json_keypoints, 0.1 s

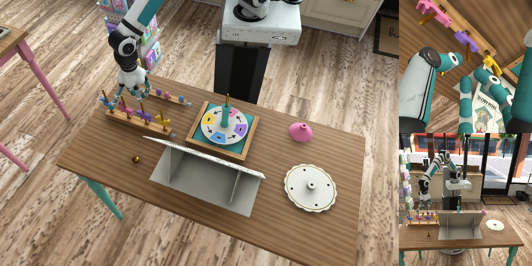R 485 -413 215, 0 0 -100, 43 90 0, 24, tips 0 -20 146, 111 -36 131, 12 16 147, -12 17 147, -108 -35 134. Base. Camera 1189 -73 1061, -55 -7 -83, -13 99 -1
{"arm": {"points": [484.8, -413.1, 335.3, 475.3, -433.2, 215.3, 494.4, -393.1, 215.3], "thumb": [0.0, -20.0, 146.4], "index": [111.4, -36.1, 130.6], "middle": [11.9, 16.4, 146.5], "ring": [-11.5, 16.7, 146.9], "little": [-107.8, -35.3, 133.7]}, "base": [0.0, 0.0, 0.000]}

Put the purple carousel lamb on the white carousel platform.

{"arm": {"points": [485.4, -411.9, 335.1, 475.7, -432.1, 215.1, 495.0, -391.6, 215.1], "thumb": [0.0, -20.2, 146.5], "index": [114.0, -36.7, 127.9], "middle": [11.8, 16.3, 146.5], "ring": [-11.6, 17.0, 147.0], "little": [-110.3, -36.2, 131.2]}, "base": [0.1, 0.0, 0.000]}
